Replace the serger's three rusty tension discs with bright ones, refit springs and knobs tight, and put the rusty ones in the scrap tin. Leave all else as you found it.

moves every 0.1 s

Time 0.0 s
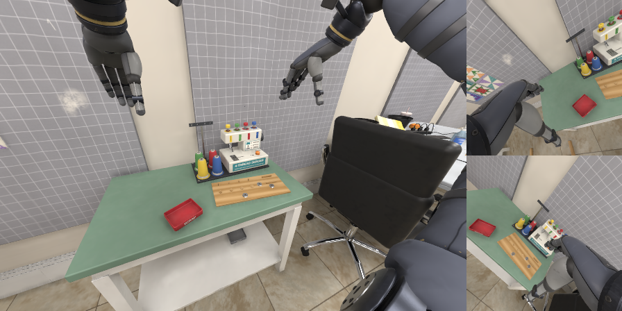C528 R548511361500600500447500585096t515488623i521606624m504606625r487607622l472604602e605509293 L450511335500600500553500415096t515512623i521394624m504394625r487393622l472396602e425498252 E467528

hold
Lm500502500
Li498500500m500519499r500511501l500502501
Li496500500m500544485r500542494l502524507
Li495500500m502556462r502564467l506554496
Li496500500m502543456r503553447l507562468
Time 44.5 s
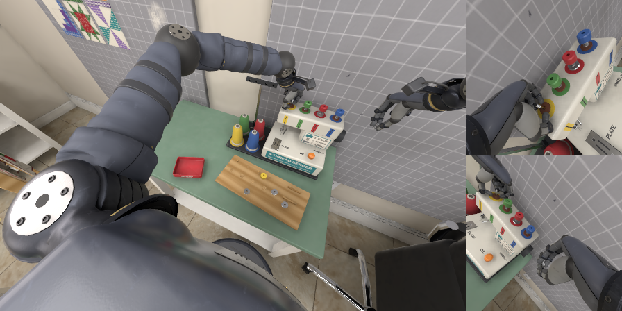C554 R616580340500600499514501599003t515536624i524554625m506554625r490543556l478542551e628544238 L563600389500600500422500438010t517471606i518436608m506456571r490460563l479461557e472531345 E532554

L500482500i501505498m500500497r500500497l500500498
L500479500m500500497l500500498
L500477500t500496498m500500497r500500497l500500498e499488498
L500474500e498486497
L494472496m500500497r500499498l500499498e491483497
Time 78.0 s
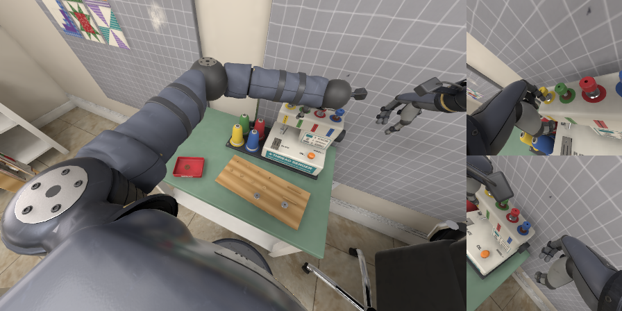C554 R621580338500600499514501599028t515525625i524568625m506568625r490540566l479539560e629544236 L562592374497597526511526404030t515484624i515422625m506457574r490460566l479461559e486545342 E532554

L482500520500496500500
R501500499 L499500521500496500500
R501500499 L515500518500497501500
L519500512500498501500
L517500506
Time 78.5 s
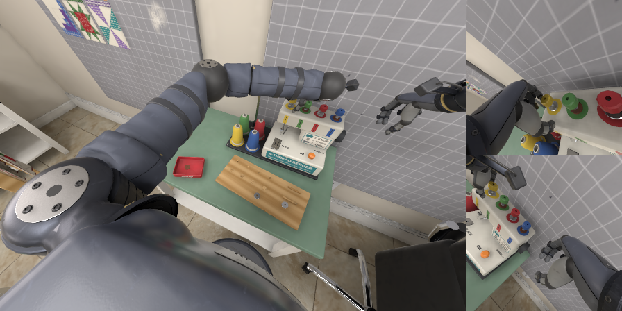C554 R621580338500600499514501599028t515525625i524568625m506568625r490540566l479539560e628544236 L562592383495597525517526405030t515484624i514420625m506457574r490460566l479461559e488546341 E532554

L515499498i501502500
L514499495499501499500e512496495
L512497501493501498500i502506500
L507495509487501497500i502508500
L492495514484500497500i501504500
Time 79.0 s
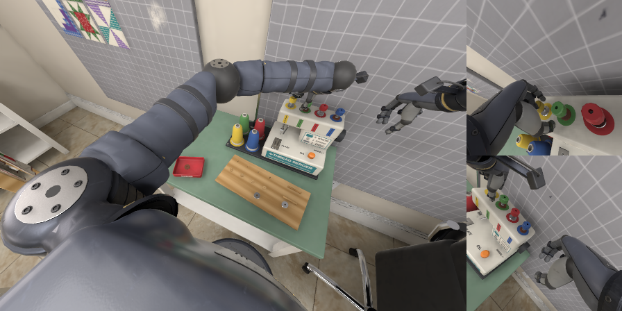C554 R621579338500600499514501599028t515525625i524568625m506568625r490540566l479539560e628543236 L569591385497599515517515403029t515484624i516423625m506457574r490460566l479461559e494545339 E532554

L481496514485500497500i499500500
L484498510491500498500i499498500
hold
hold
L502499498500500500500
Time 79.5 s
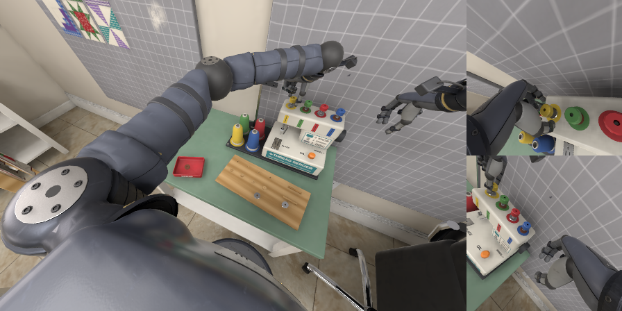C554 R621579338500600499514501599028t515525625i524568625m506568625r490540566l479539560e629543236 L564590388500600500517500402029t515484624i515422625m506457574r490460566l479461559e490544340 E532554

Lt500496500i500504500
Lt500495500i500505500
Lt500495500i500505500
Lt500495500i500505500
Lt500496500i500505500
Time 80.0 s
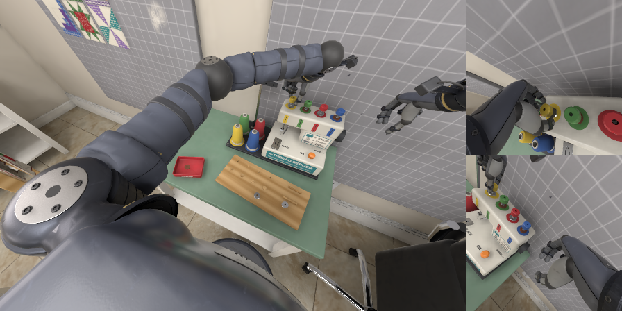C554 R621579338500600499514501599028t515525625i524568625m506568625r490540566l479539560e629543236 L564590388500600500517500402022t515479624i515427626m506457574r490460566l479461559e490544340 E532554

Lt500496500i500505500
Lt500496500i500506500
Lt500496500i500506500
Lt500495500i500506500
Lt500495500i500506500
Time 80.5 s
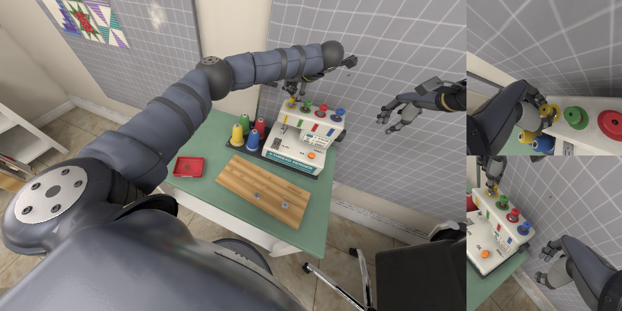C554 R621579338500600499514501599028t515525625i524568625m506568625r490540566l479539560e628543236 L564590388500600500517500402012t515473625i515434626m506457574r490460566l479461559e490544340 E532554

Lt500496499i500505499
Lt501488497i502513496m500500498r500500498l500499498
Lt502481493i503520492m501500497r500500497l501500497
Lt502479493i503521492l501499497
L500499499500503500500t502477493i503522492m500500497r500500497l501499497
L500499499500522500500m500500497r500500497
L500499499500541500500t502478493m500500497l500500498e461501514
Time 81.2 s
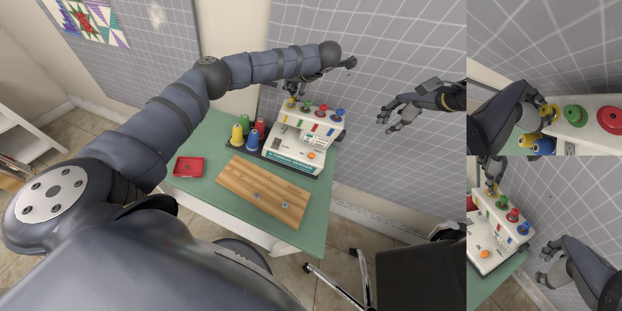C554 R621579338500600499514501599028t515525625i524568625m506568625r490540566l479539560e628543236 L564590388500600500503500400010t515472624i515436625m506456570r490460561l479460555e485545342 E532554

L499499500500550500500m500500497r500500497l500500498
L499500500500551499500
L500500500499548499500m500500497r500499497l500499498e473505506
L500499500499544500500
L500499500500542499500t498479493m500500497l500499498
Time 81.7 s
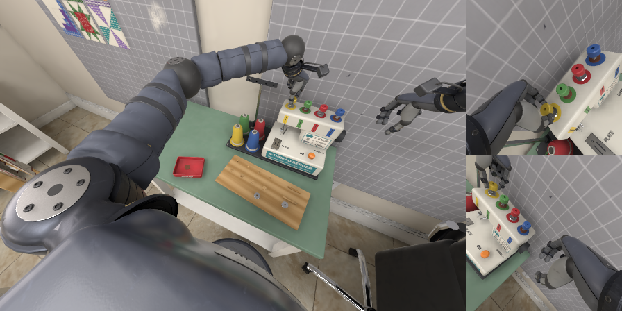C555 R621580338500600499514501599028t515525625i524568625m506568625r490540566l479539560e629544236 L564590388499600500423499436009t519471624i515436626m507456566r490459558l479459552e469548347 E532554

L500499500500542499500t496479493r499499499e502508499
L500499500500538499500
L501499499500523499500i504523492m500499499r499499499l500499499
hold
Lt493479493m500499499r500499499
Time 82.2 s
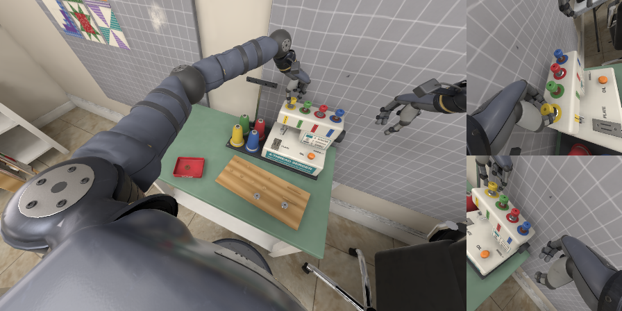C555 R621580338500600499514501599028t515525625i524568625m506568625r490540566l479539560e629544236 L564591388501600499402501482010t521471624i515437626m507456563r490458556l478458551e472551346 E532554

hold
Lt494485496i503516495
Lt498496499i501505499
L500497499t500501500i500499500r500501500
L500492499t500502500i500498500
L500487499501499500500t500503500i500497500
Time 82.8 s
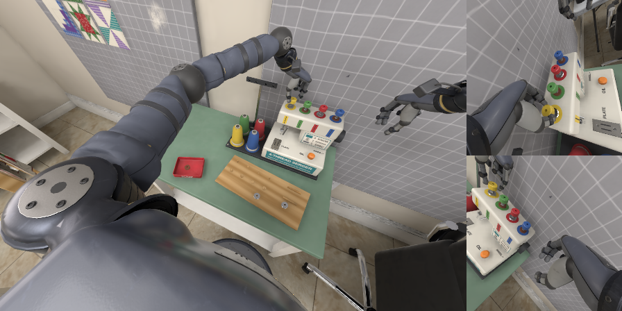C555 R621580338500600499514501599028t515525625i524568625m506568625r490540566l479539560e628544236 L564588388501600500402500482014t521474625i515435626m507455563r490458556l478458551e472551346 E532554

L502481498502495498500t500504500i500495500m500500501r500500501l500500501
L504478496502491496500t497512500i500487500m500502504r500501504l501502503
L510483492503488494500t496509500m500502507l501503504e489490502
L515491487503486493500t496506500m500501509r500501506l500501503
L517496485503486493500i500498499l500501502
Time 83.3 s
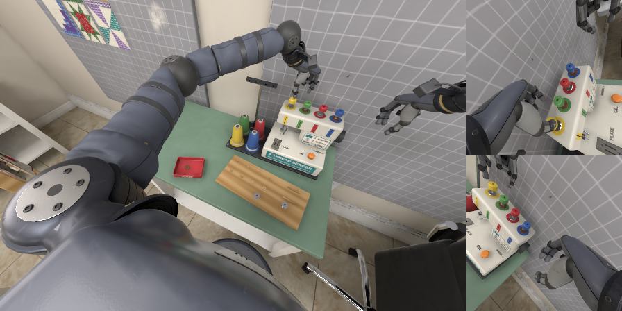C554 R621580338500600499514501599028t515525625i524568625m506568625r490540566l479539560e629544236 L569580384510599506408511463029t517484625i515422626m507457571r490460561l478460554e468546347 E532554

L518499485503486493500t498500500m500499504r500501503l500500502
L517504485503486493500m500499502r500500502
L515510486503487493500r500500502l500500502
L510520491502488494500r500500502
L505526496502490495500r500500502l500500502
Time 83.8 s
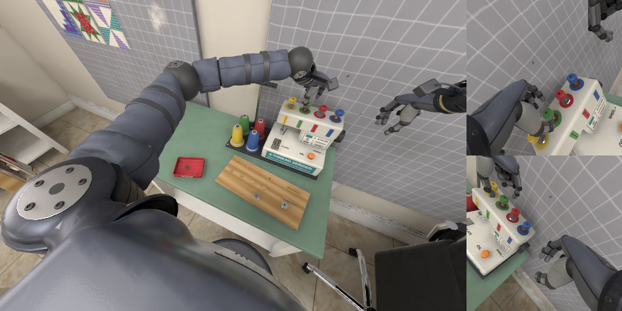C554 R621580338500600499514501599028t515525625i524568625m506568625r490540566l479539560e628544236 L577586378519597515422524443029t515484625i515422625m507456574r490460565l478460557e469549347 E532554

L501525499
L499517500500498499500l501500502
L499508501
hold
L500500499
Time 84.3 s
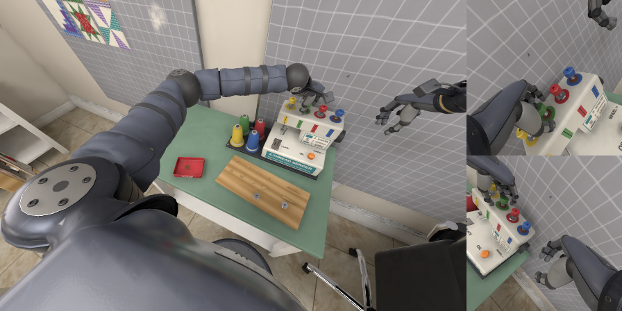C554 R621580338500600499514501599028t515525625i524568625m506568625r490540566l479539560e629544236 L577592377520597516424526440029t515484625i515422625m507456574r490460566l479460559e468554346 E532554

hold
L497500501
L488500506e489496502
L480500509
L479499505
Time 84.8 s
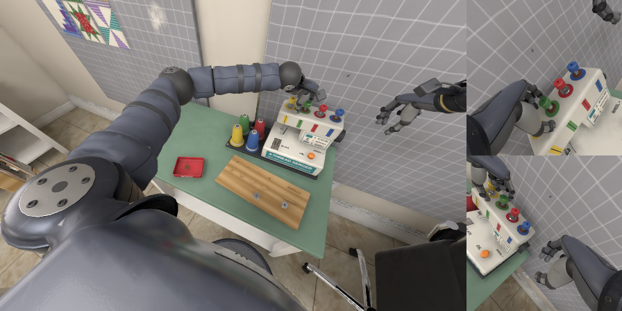C555 R621580338500600499514501599028t515525625i524568625m506568625r490540566l479539560e628544236 L572592380520597516424526440032t515484625i515418625m507456574r490460566l479460559e464553347 E532554

L481499498
L486499490i500507500
L493499484i501509501
L503499481i502509501
L511500481i503508500
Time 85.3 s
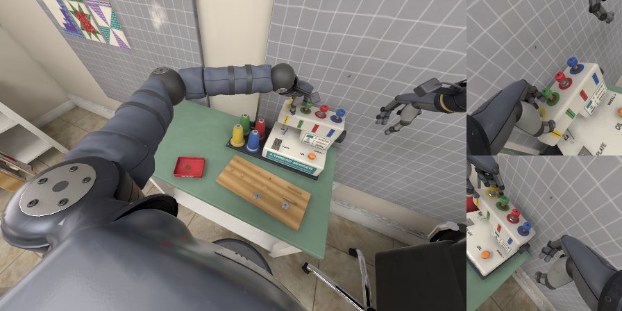C555 R621580338500600499514501599028t515525625i524568625m506568625r490540566l479539560e629544235 L567591376520596517425526439028t515484625i514426626m507456574r490460566l479460559e459553347 E532554

L520501486
L522502497i502498500
L516502509i501494501
L507501516i500492501
L497500518i499491501
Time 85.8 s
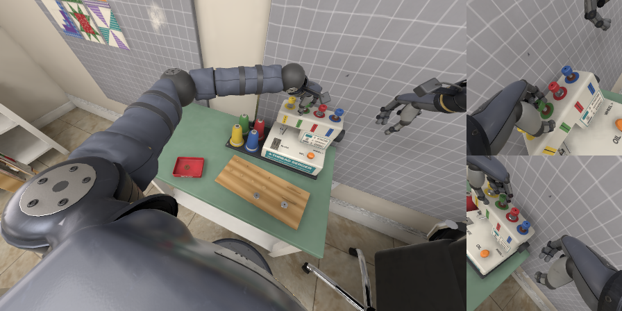C554 R621580338500600500514500599028t515525625i524568625m506568625r490540566l479539560e628544236 L574592376521597515424526441027t515484625i518426626m507456574r490460566l479460559e465554347 E532554

R498500502 L488500517i499491500e492496501
L481500512i497496499
L480500502i498502499
L485499491i498506500
L493499483i499508500
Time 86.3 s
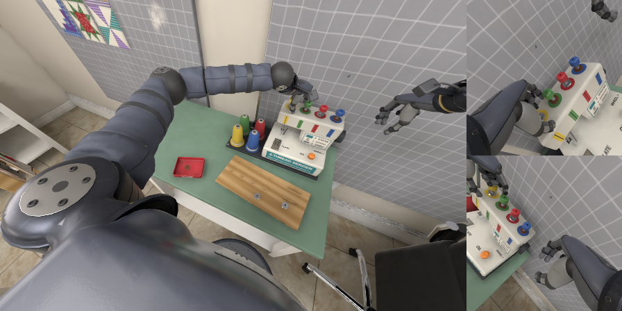C555 R621580338500600499514501599028t515525625i524568625m506568625r490540566l479539560e629544236 L567592378520597516424526440033t515484625i514416625m507456574r490460566l479460559e459553347 E532554

R501499497 L504499481i500509500
L512500482i502508500
L520501486
R504501499 L524502494
L518502508i501494501
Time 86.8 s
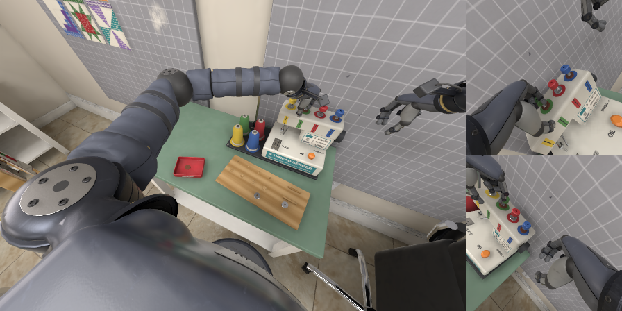C554 R621580338500600500514500599028t515525625i524568625m506568625r490540566l479539560e629544236 L573592374521597516424526440025t515484625i516431625m507456574r490460566l479460559e463554348 E532554

L509502517i500491501
R497500502 L496500519i500491501
R496499502 L487500517i499491501e491497501
L481500511i498497500e486495502
R498499501 L481499501i498502500e481498501
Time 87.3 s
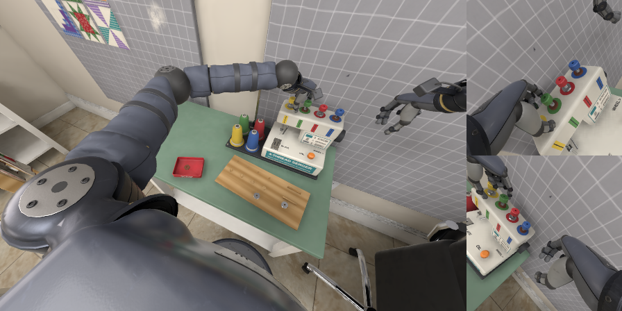C555 R621580338500600499514501599028t515525625i524568625m506568625r490540566l479539560e628544236 L569592380520597516424526440033t515484625i515415626m507456574r490460566l479460559e462552347 E532554

R499499500 L486499491i498506499
L493499484i500508499
R501500498 L503499481i501509500
L512499482i502507500
L520500486i502505500
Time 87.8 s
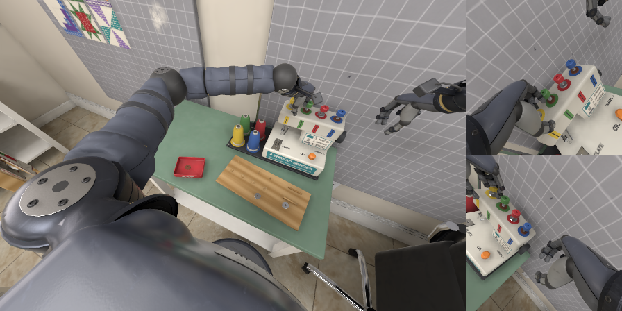C555 R621580338500600499514501599028t515525625i524568625m506568625r490540566l479539560e630544236 L569591374521596516425526439026t515484625i514428625m507456574r490460566l479460559e460553347 E532554

R503501498 L524502494
L518503508i501494501
L509502517i500491501
L496501519i499491501
R497499502 L488500517i498491501
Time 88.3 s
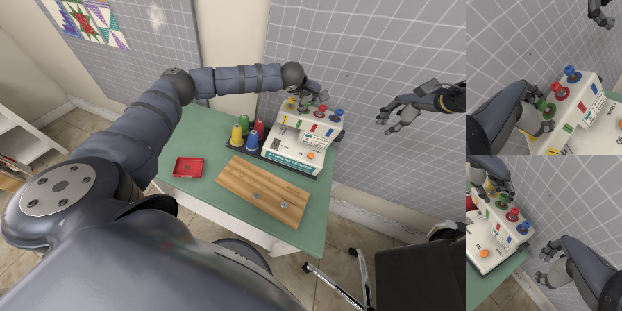C554 R621580338500600500514501599028t515525625i524568625m506568625r490540566l479539560e628544236 L573592378520597516424526441031t515484625i517419626m507456574r490460566l479460559e464553347 E532554

R497499502 L489500512i498497500
hold
Li499504500
R501500499
R501500498 L502500498i500505500
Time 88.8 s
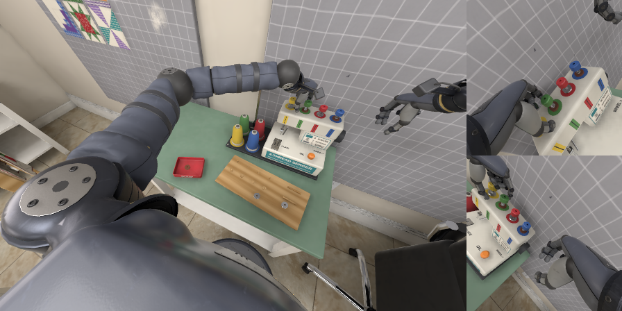C554 R621580338500600499514501599028t515525625i524568625m506568625r490540566l479539560e628544236 L572592380520597516424526440031t515484625i514418626m507456574r490460566l479460559e463553347 E532554

hold
L496499498i501505500e497495501
L488499497i501506500e487497501
L486499493e486499501
L489499486i502509499
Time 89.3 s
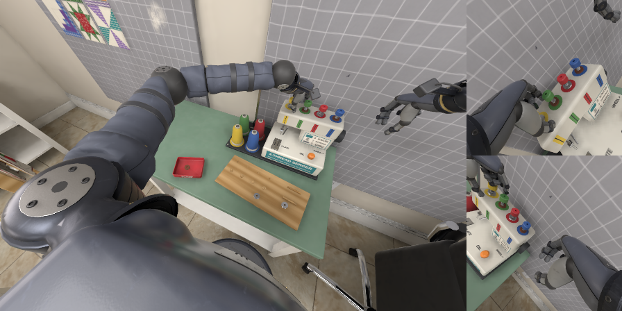C555 R621580338500600499514501599028t515525625i524568625m506568625r490540566l479539560e628544235 L568591379520597516425526440031t515484625i513418626m507456574r490460566l479460559e459552347 E532554

L497499482i503509499
L507499480i503508499
R502500499 L515500485
L519501495
L516501506i501496501
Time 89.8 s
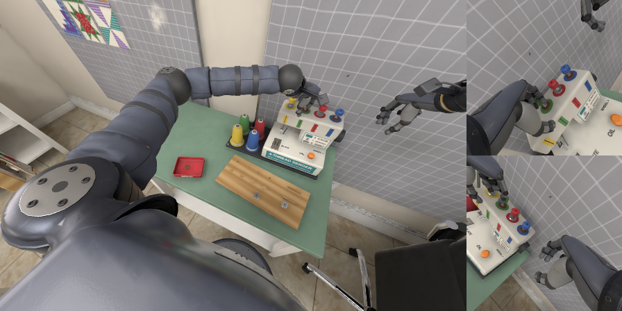C554 R621580338500600500514500599028t515525625i524568625m506568625r490540566l479539560e628544236 L572591373520597516424526440026t515484625i516430624m507456574r490460566l479460559e462553347 E532554

L510500514i500495501
L501500517i500492501
R499500501 L492500518i498491501
L484500516i498492501
R498500502 L479500509
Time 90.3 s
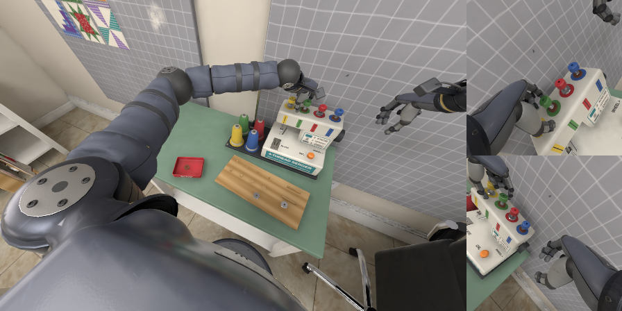C555 R621580338500600499514501599028t515525625i524568625m506568625r490540566l479539560e628544236 L570591380520597516424525440032t515484625i516416626m507456574r490460566l479460559e462553347 E532554

L480499502499500501500i499504500
L484498503497500503500i499505500
R502500497 L500497508496500506500i499504500e509490500
L519497512495500508500e531486498
R501501500 L529496507493500510500
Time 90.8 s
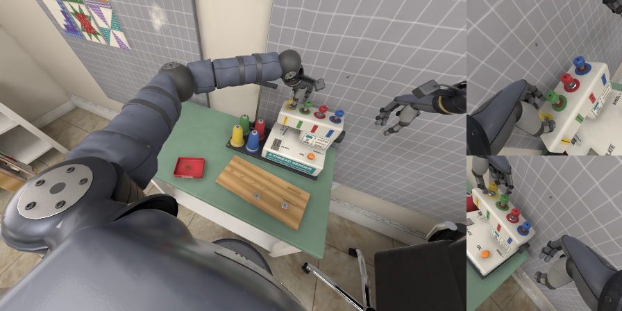C554 R621581338500600500514500599028t515525625i524568625m506568625r490540566l479539560e629544236 L571591383511599508422513439030t515484625i515422626m507456574r490460566l479460559e465550347 E532554

L528495498491500512500
L519494493493500509500
L508496495497500504500
hold
R499499501
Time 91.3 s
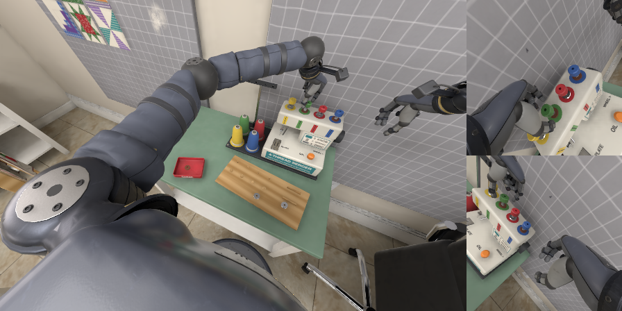C554 R621581338500600499514501599028t515525625i524568625m506568625r490540566l479539560e629544236 L577589381500600500421500438030t515484625i515422626m507456574r490460566l479460559e481546344 E532554

hold
hold
Lt500495500i501506500
hold
Li501507500
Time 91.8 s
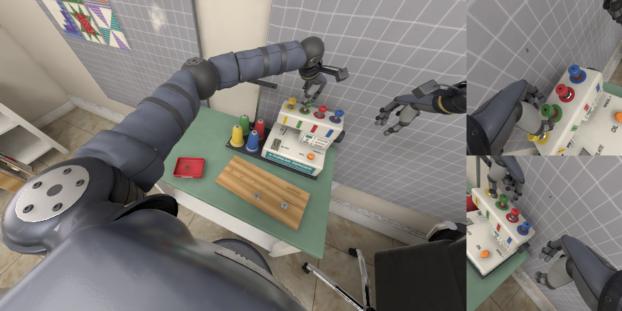C554 R621581338500600499514501599028t515525625i524568625m506568625r490540566l479539560e628544236 L577589381500600500421500438023t515480625i515427626m507456574r490460566l479460559e481546344 E532554

Lt500495500i500507500
Lt500495500i500506500
Lt500495500i500507500
Lt500495500i500507500
Lt500495500i500507500
